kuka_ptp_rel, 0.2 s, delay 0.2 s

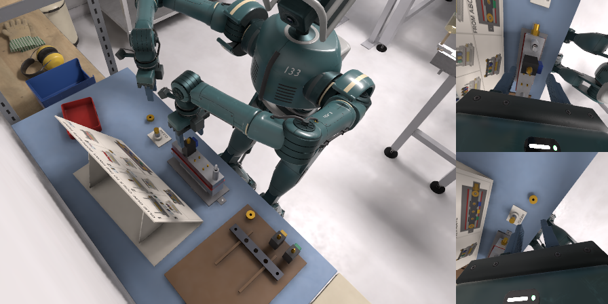R joints 105 65 -93 118 -80 96 -80, 390 -272 158, 1 0 -100, -72 -69 -1, 36. L joints 112 8 -98 89 -68 86 -11, 413 -37 179, 0 1 -100, -100 -1 0, 62. Torso joints 368. Base. Camera 759 438 984, -41 -38 -83, -74 67 6

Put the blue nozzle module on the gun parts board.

R: PTP_REL {A1 -0.02, A2 0.03, A3 -0.01, A4 -0.02, A5 -0.01, A6 -0.02, A7 -0.06}
L: PTP_REL {A1 -0.84, A2 -0.12, A3 -0.79, A4 0.49, A5 -1.17, A6 -1.09, A7 0.48}
L: GRIP(38.6)
